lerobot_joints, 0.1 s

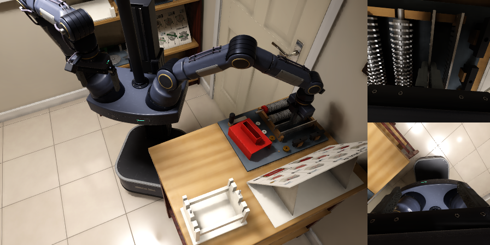R joints -45 18 10 83 -14 96 56, 308 18 368, 0 0 -100, 0 -100 0, 110. L joints 72 36 -30 65 20 64 24, 76 750 62, 0 0 -100, 84 55 0, 3. Torso joints 499. Base. Camera 875 444 969, -60 -15 -79, -21 98 -3
{"right_j1.pos": -45.2, "right_j2.pos": 18.2, "right_j3.pos": 10.4, "right_j4.pos": 82.5, "right_j5.pos": -14.4, "right_j6.pos": 96.3, "right_j7.pos": 56.1, "right_grip.pos": 100, "left_j1.pos": 71.6, "left_j2.pos": 35.7, "left_j3.pos": -30.0, "left_j4.pos": 64.7, "left_j5.pos": 20.2, "left_j6.pos": 63.6, "left_j7.pos": 23.8, "left_grip.pos": 3, "t1.pos": 498.8, "forward.pos": 0.0, "left.pos": 0.0, "turn_left.pos": 0.0}

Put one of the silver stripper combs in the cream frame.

{"right_j1.pos": -45.2, "right_j2.pos": 18.1, "right_j3.pos": 10.4, "right_j4.pos": 82.6, "right_j5.pos": -14.4, "right_j6.pos": 96.3, "right_j7.pos": 56.1, "right_grip.pos": 100, "left_j1.pos": 71.3, "left_j2.pos": 34.5, "left_j3.pos": -30.3, "left_j4.pos": 63.9, "left_j5.pos": 19.7, "left_j6.pos": 65.5, "left_j7.pos": 24.3, "left_grip.pos": 0, "t1.pos": 498.9, "forward.pos": 0.0, "left.pos": -0.1, "turn_left.pos": 0.0}
